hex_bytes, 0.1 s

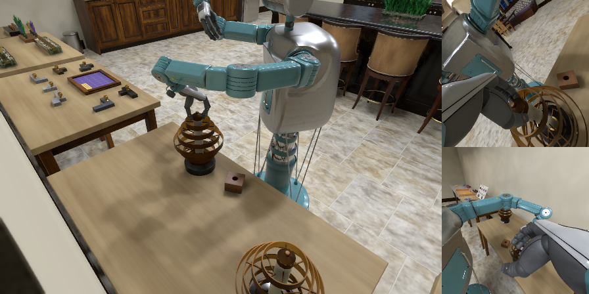R -12 288 1162, 56 82 -16, -28 0 -96, 46, tips 15 16 125, 21 77 126, 4 77 126. L -87 523 881, 0 100 1, -94 0 -35, 32, tips 16 -21 124, 21 -68 126, 4 -68 125. Base. Camera 1542, 0 61 79, 100 -1 0

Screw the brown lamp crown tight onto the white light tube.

80080080080080080083A80080080080080080080080080080480A802807801A6DD2C800800800800800800800800800800800800
